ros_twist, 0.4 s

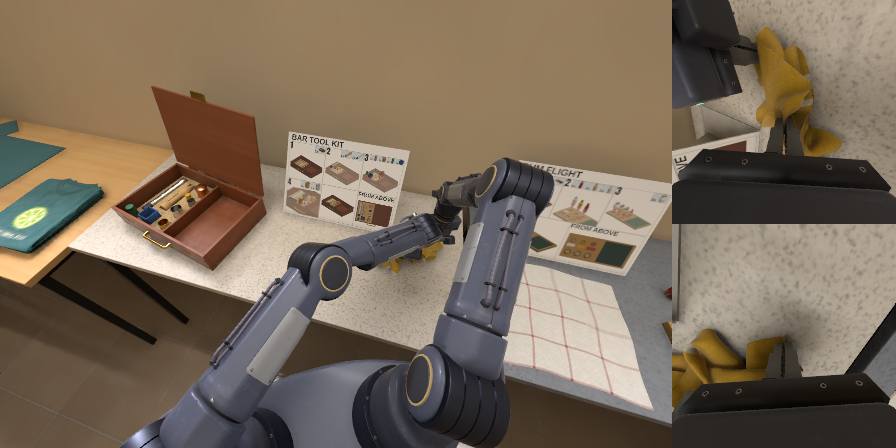R 503 -485 14, 0 0 -100, -8 -100 0, 2. L 473 -369 53, 38 -18 -91, -82 39 -42, 3. Base. Head -14 50. Camera 48 -22 766, 62 -15 -77, -24 -97 0

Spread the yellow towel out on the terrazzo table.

right_twist: {linear: {x: -0.005, y: 0.003, z: 0.026}, angular: {x: 0.16, y: -0.02, z: -0.17}}
right_gripper: {position: 0.000}
left_twist: {linear: {x: -0.015, y: 0.009, z: 0.019}, angular: {x: -0.04, y: 0.10, z: 0.21}}
left_gripper: {position: 0.000}
cmd_vel: {linear: {x: 0.000, y: 0.000}, angular: {z: 0.000}}
head: {pan: 0.00, tilt: 0.00}
